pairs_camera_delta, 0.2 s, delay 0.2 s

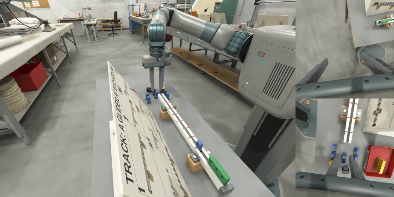R 46 -55 717, 3 84 54, -96 18 -22, 32. L 360 154 66, 3 83 55, -23 -53 82, 128. Base. Camera 416, -3 -83 -55

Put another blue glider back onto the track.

R: position x=-2 y=-1 z=+7 rotation rx=+0.4 ry=-0.1 rz=+0.1 | L: position x=+0 y=+1 z=+0 | base forward=+0 left=+0 turn_left=+0.0
